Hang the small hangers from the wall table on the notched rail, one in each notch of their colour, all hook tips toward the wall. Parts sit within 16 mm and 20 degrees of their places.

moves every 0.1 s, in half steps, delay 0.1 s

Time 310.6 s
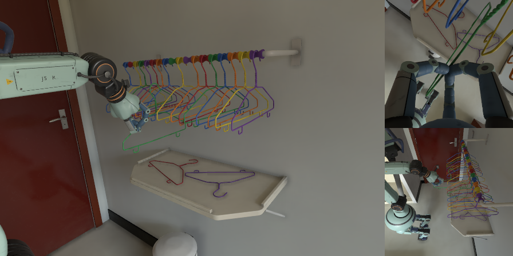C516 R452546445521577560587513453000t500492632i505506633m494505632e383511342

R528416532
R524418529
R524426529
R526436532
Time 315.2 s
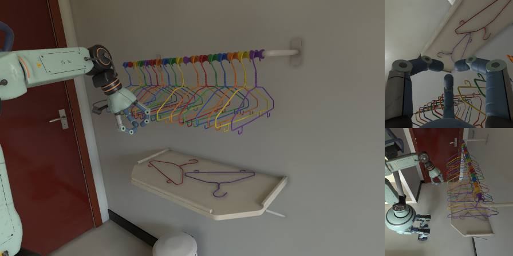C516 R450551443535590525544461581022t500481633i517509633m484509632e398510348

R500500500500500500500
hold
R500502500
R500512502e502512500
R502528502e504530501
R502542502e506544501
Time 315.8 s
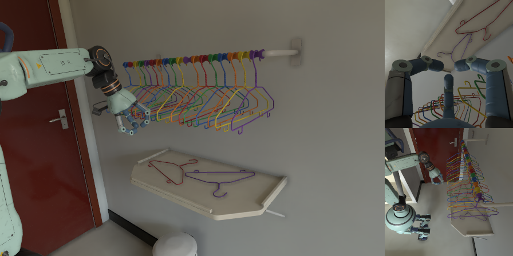C516 R450552443535590525543461581022t500481633i517509633m484509632e398511348

R500550502e506546499
R500546500e506544497
R500538498e504542497
R498536498e504540497
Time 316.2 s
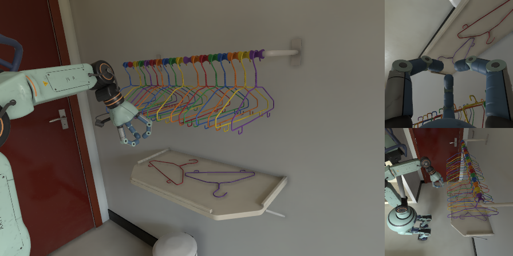C516 R451562444535590525543461581022t500481633i517509633m484509632e399520348

R498530498e504538497
R498516498e504528499
hold
hold
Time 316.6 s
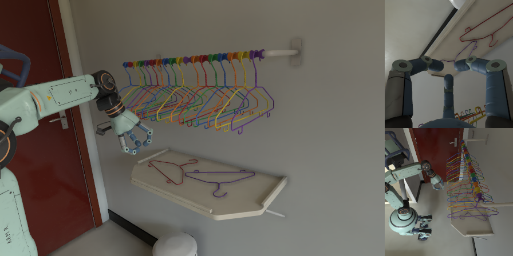C516 R450568443535590525543461581022t500481633i517509633m484509632e400528347

hold
hold
R503512504494492497500
R505522509489484492500
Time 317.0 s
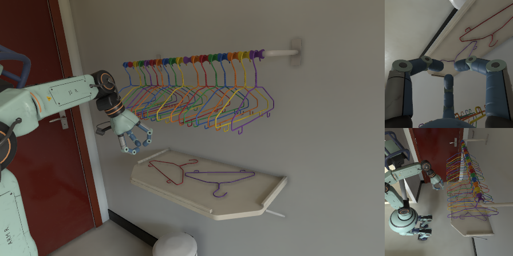C516 R450568443535590525543461581022t500481633i517509633m484509632e400528347

R510534513482476487500
R512542516474468484500
R515552522468460482500
R517558524464456479500
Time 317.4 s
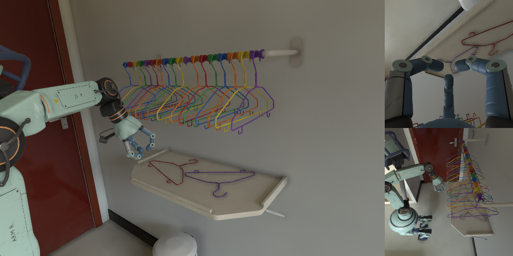C516 R452575445539590519525470592022t500481633i517509633m484509632e402528352

R519562527461454477500
R518562529460454479500
R518560531460454481500
R520558533460454481500
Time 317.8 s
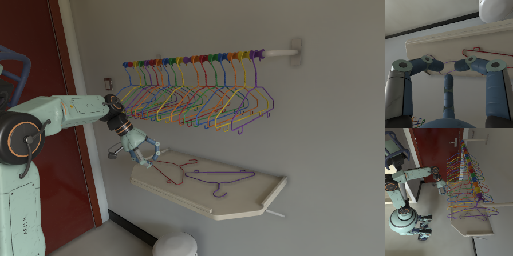C516 R457588451549587508488498599022t500481633i517509633m484509632e406529362

R519556539458456480500
R518556543456458482500
R519550551456460484500
R521546557453460486500
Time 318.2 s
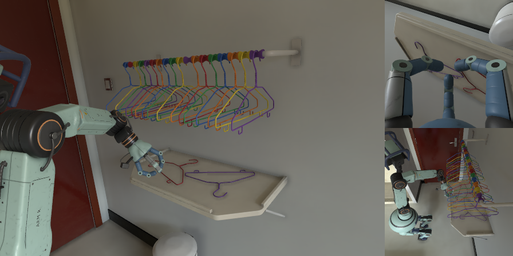C516 R461601459560580499458532585022t500481633i517509633m484509632e409532376

R522542561451460489500
R522534565450462493500
R523522572452464500500
R526512574453468506500
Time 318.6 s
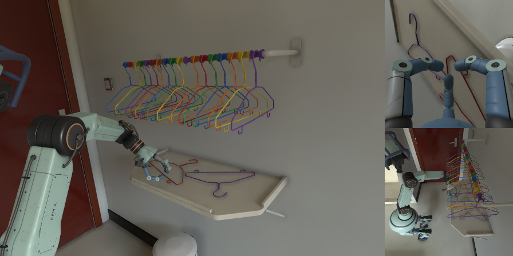C516 R466609472567573489441562551022t500481633i517509633m484509632e411540396

R530508579454472510500
R528504578460476513500
R524506564471480518500
R522510547483486520500
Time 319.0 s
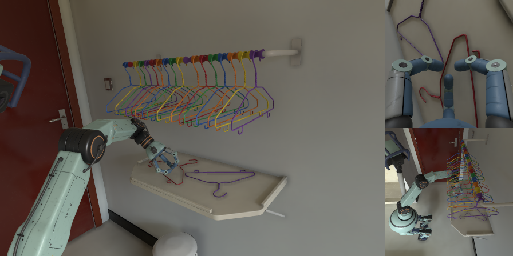C516 R472611489565573478428568515022t500481633i517509633m484509632e414557418

R518510533491490519500
R511508520496492518500
R507504509
R504502503502498502500
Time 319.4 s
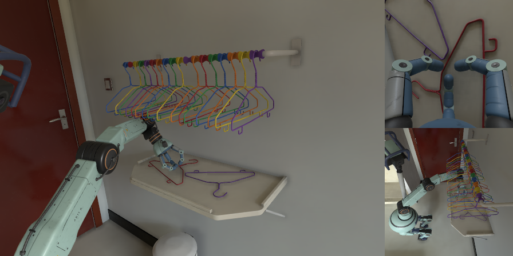C516 R476613497556580476418558502022t500481633i517509633m484509632e418570428

hold
hold
R504504503501500506500
R509508505500498512500
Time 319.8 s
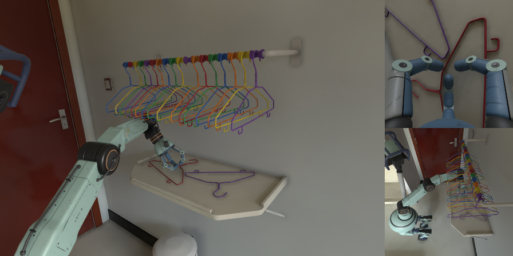C516 R476614497555581478418557502022t500481633i517509633m484509632e418570428

R515512508504496519500
R515516512509496525500
R515518510512494532500
R511520508514492534500
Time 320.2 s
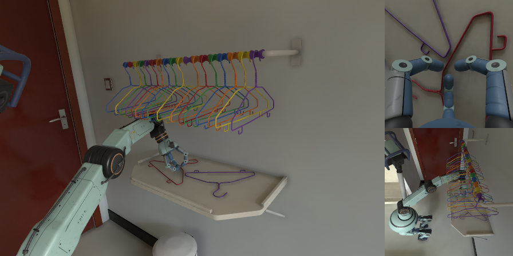C516 R478616499544588481411545501022t500481633i517509633m484509632e423575430

R509518505514492532500
R508518503514494530500
R506514503512496528500
R504508501511496522500
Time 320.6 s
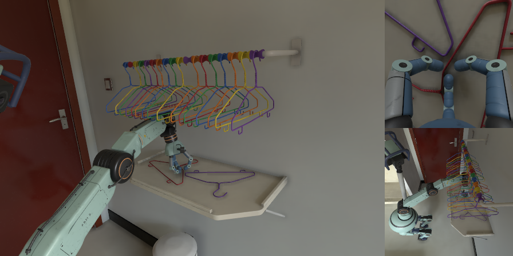C516 R480621500522597493402522500022t500481633i517509633m484509632e430578428

R504506501508496515500
R502502498507498511500
R502504500503500506500
hold
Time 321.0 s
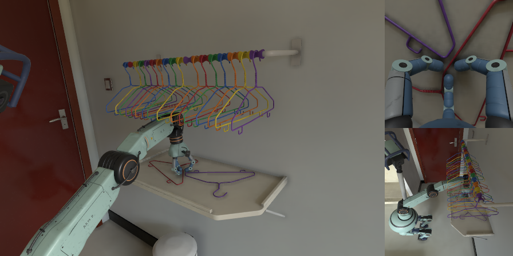C516 R480622501509600499400509498021t500481633i516509632m484509632e434578426

hold
Rt500505500i496498501m504498501
Ri496498500
Rt500505500i496498500m504498500
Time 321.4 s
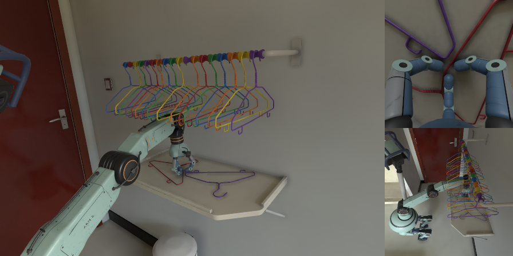C516 R480622501508600500400508498020t500482633i516509632m484509632e434579427

Rt500504500i495498500m505498500
Rt500504500i496498500m504498500
Rt500504500i496498500m504498500
Rt500505500i496497500m504498500
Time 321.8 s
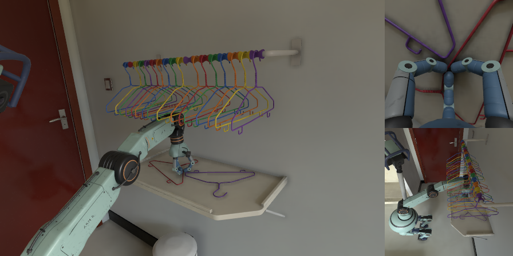C516 R480622501508600500400508498007t500489633i510506632m490506632e434579427

Rt500499500i496497500m504498500
Rt500499500i496497500m504497500
Rt500501499i499499499m501499499
Rt500506497i496497496m504497496
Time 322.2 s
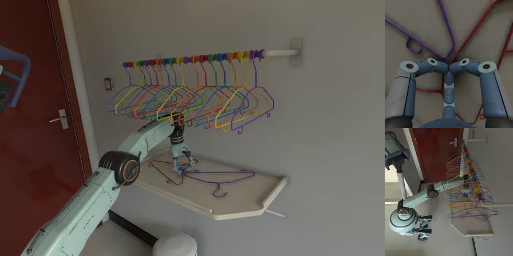C516 R480622501508600500400508498002t500489633i507504633m493504633e434579427

R502502502501500496500
R502500502499502490500
R499500504498504484500
R499502504499506480500
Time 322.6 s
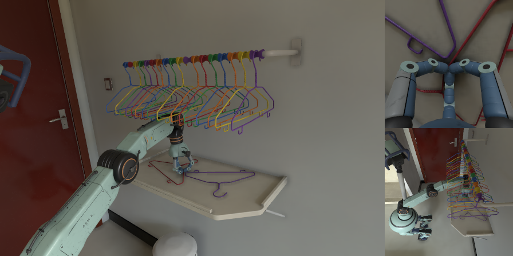C516 R480622501512599500401512499002t500491633i507505633m493505633e433577426

R499502504499508474500
R500502502498508469500
R496500499501508466500
R492496497503510460500
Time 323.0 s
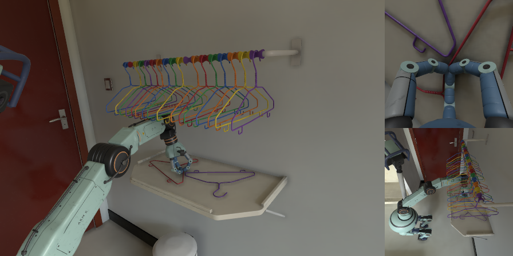C516 R481622501530595497405530504002t500491633i507505633m494506632e427570424

R489488492508512459500
R484478486512512459500
R481466477515510462500
R478456471517510466500
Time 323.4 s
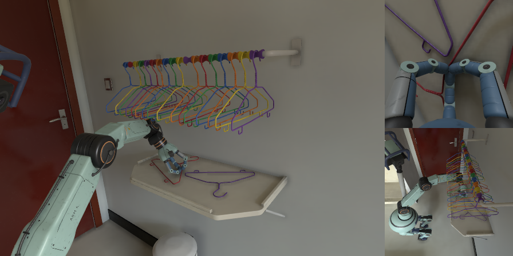C516 R479619499557582498418556514002t500491632i507505633m494506632e419558418

R474448456520510468500
R469442441522510471500
R463442428519510480500
R460448420515508490500
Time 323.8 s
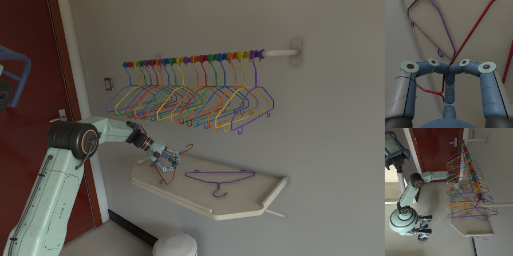C516 R474607490575566505436571529001t500491632i507505633m494506632e413545404

R457456412510508497500
R456464405505510505500
R454472407500510512500t500505498i495496496m504495496
R452476405496510516500t500505497i494495495m505495495
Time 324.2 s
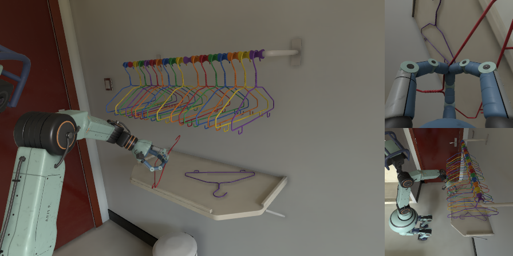C516 R464597471578562507440570539002t500491632i507505633m494506633e409534384

R450480405496508518500
R450482405495508520500t500506496i493494494m507494494
R448484406493508521500t500507496i492494493m507493493
R448484406493508523500
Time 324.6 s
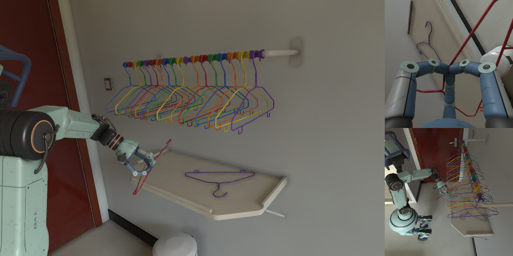C516 R454593450571571502435563542001t500491632i507506633m494506633e408530365

R450484409495508524500t500508495i491493492m509492492
R448484408497508526500i490492491m509492491
R455486417497508526500
R463488430497506524500t500509494i489492490m510491490
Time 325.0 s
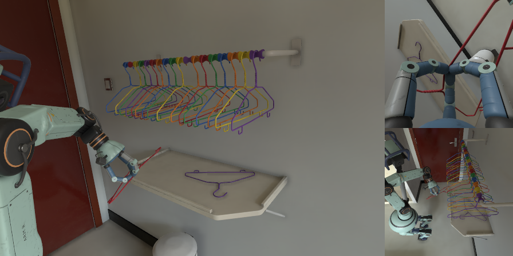C516 R442590430558581497428553544001t500492632i507506633m494506633e409529346

R471490448497504520500t500510493i488491489m511491489
R479492463498504516500
R490496483t500511493i487491488m512490488
R497498496
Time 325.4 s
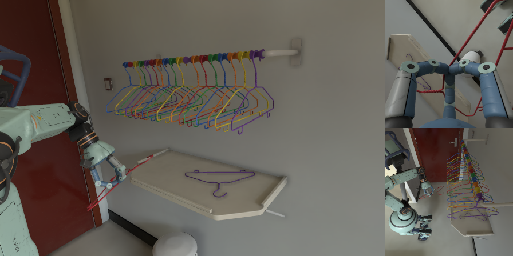C516 R435588417546588495423543546001t500492632i506506633m494506632e409531334

Rt500512492i486490487m513490487
Rt500512491i486489486m514489486
Ri485489485m515489485
B501502500
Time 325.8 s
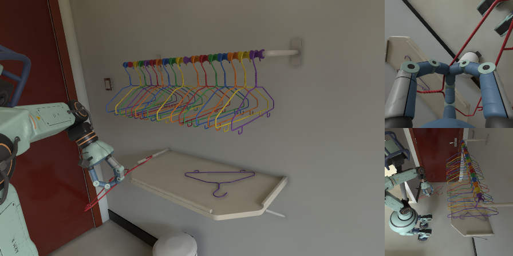C516 R435588417545589494422543546001t500492632i506506633m494506632e409531334

Rt500513490i484488484m516488484 B502506500
R500500502 B503511500
Rt500514489i483487482m516487482 B505516500
B506520500
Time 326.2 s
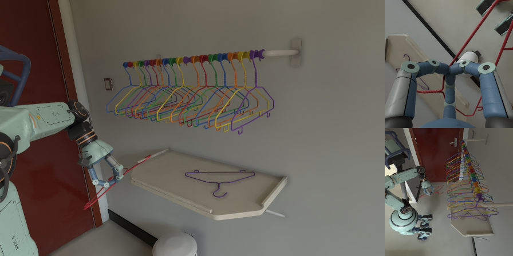C516 R433588419545589494422543546000t500492632i506506633m495506632e408531336

Rt500515488i482487481m518487481 B507524500
B507527500
Rt500516487i481486479m519486479 B508531500
B510533500
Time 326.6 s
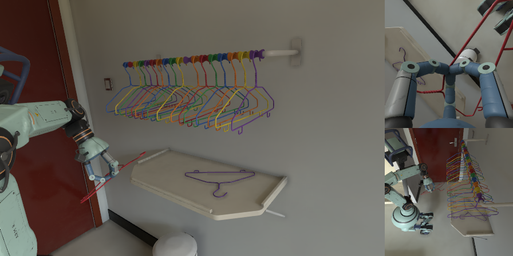C516 R426588428545589494422543546000t500492632i506506633m495506632e401531345

B510535501
B510536501
B511537500
B511536500
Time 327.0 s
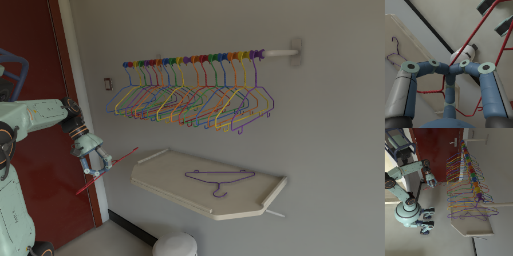C516 R416588442545589494422543546000t500492632i506506633m495506632e392531357

B510536500
B510536500
B510534500
B509532500
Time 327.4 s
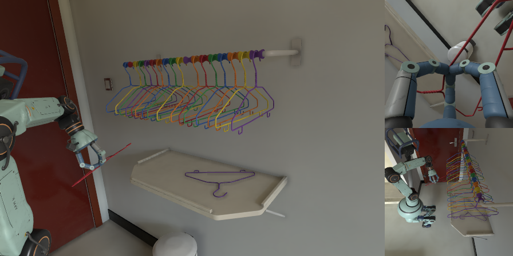C516 R406588455545589494422543546000t500492632i506506633m495506632e382531371

B508529500
B508527500
B507523500
B505519501
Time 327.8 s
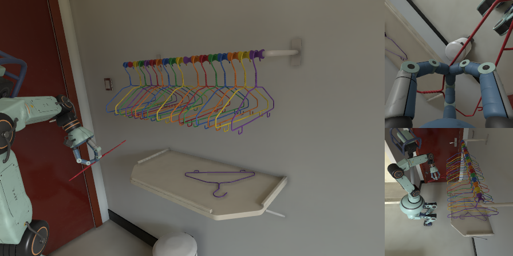C516 R398588466545589494422543546000t500492632i506506633m495506632e374531382

B504515501
B503511500
B502506499
hold
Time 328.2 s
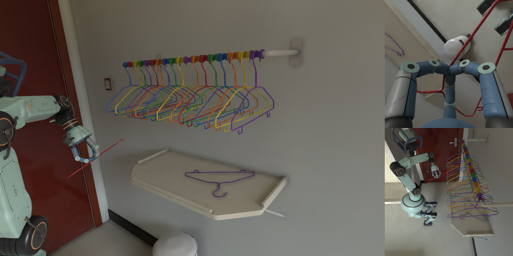C516 R395588471545589494422543546000t500492632i506506633m495506632e369531388

hold
hold
hold
hold
R500492500e498494500
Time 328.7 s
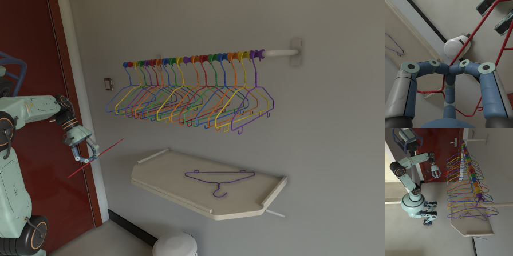C516 R395588471545589494422543546000t500492632i506506633m495506632e369531388

R498478498e496480497
R498462498e492466497
R498450498e488458498
R500446500e486454498
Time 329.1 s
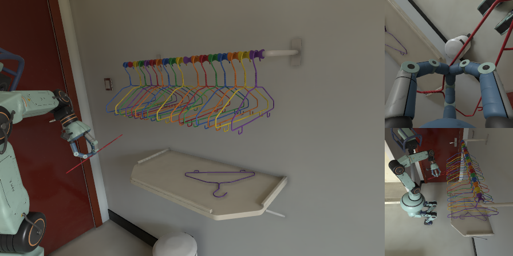C516 R394581470545589494422543546000t500492632i506506633m495506632e368527388

R500456500e486454500
R500462502e484454500
R502468502e484452502
R502484502e486460502
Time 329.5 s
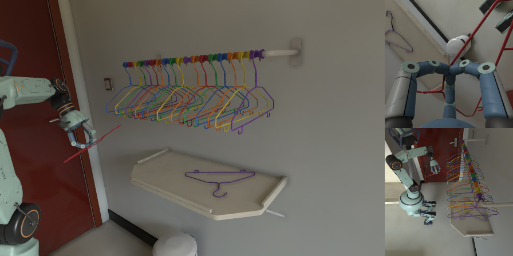C516 R394571470545589494422543546000t500492632i506506633m495506632e365517388

hold
hold
hold
R500498500
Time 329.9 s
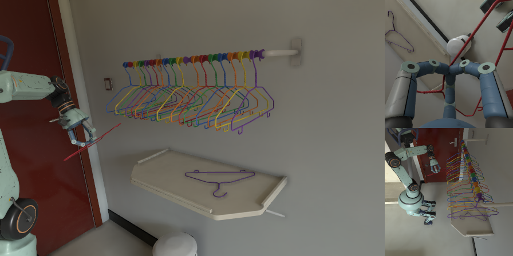C516 R395570471545589494422543546000t500492632i506506633m495506632e363512388

hold
R498498498501500504500t500512491i485488485m515488485
R493494495503500508500t500510493i488490489m511490489
R489490488506502515500t500508495i491492492m508492492
R488488484509504521500t500506496i493493493m506493493
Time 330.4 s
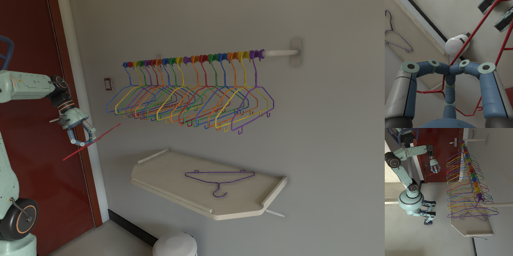C516 R394570470542590495421540546000t500492632i506506633m495506632e362512387

R488484482512506528500t500505497i494494495m505494495
R490480483514508532500t500504498i496495496m504495496
R490476485516508532500m503495496
R490474485516508532500t500503498i497496496
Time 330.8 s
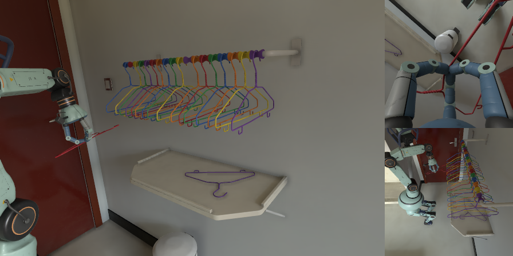C516 R391567467524597501417519553001t500492632i506506633m495506633e355513382

R490476485516506530500m502496497
R492480487515506526500i497496497
R491482491511506522500i497496497
R493486493510504517500
